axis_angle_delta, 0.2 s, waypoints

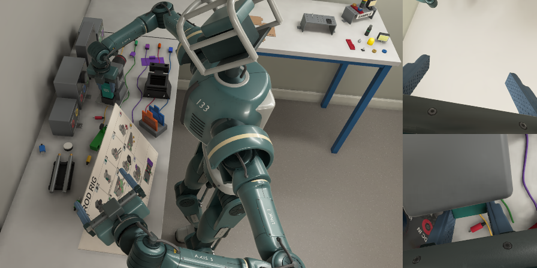R 380 -410 99, -6 -13 -99, -90 45 0, 42. L 410 289 458, 36 -90 -24, 87 42 -28, 110. Base. Camera 366 757 1226, -22 -60 -77, -97 22 10

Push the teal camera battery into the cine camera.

right position: -0.1 -0.2 -1.0; rotation: -0.42 -0.84 -0.33 0.1; gripper: 3.0
left position: 0.0 0.0 0.0
base: 0.0 0.0 0.0
